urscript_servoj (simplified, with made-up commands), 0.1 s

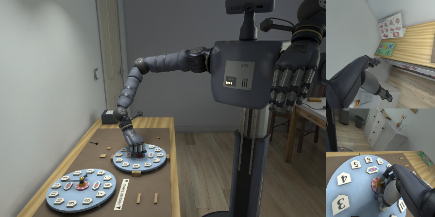R joints 66 77 -108 94 131 -45 -93, 364 -366 47, -8 1 -100, 16 99 0, 9, tips 18 30 107, 18 63 108, 6 45 63, -10 43 56, -22 42 51. L joints 89 64 -55 122 76 -98 52, 475 268 456, 0 0 -100, -100 0 0, 96, tips 15 12 123, 21 -106 124, 4 -106 125, -12 -107 122, -28 -104 102. Torso joints 806. Base. Camera 1042 403 607, -71 -64 -30, -66 75 -2
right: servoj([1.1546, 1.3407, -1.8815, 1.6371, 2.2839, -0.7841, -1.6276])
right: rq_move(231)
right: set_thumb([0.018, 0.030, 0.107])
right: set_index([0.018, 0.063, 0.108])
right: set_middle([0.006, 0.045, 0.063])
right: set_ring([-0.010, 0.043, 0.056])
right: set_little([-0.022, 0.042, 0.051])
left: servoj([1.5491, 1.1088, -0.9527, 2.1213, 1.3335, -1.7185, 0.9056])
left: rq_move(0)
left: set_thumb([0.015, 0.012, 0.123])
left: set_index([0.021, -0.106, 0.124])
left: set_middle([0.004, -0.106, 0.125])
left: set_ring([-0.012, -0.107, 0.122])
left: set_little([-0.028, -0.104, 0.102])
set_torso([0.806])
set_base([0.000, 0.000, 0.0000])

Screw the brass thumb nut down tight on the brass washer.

right: servoj([1.1285, 1.3950, -1.8812, 1.7018, 2.2818, -0.6261, -1.4837])
right: rq_move(255)
right: set_thumb([0.018, 0.035, 0.104])
right: set_index([0.019, 0.056, 0.106])
right: set_middle([0.006, 0.044, 0.063])
right: set_ring([-0.010, 0.044, 0.055])
right: set_little([-0.021, 0.041, 0.051])
left: servoj([1.5487, 1.1063, -0.9542, 2.1191, 1.3311, -1.7182, 0.9051])
set_base([0.000, 0.000, -0.0003])
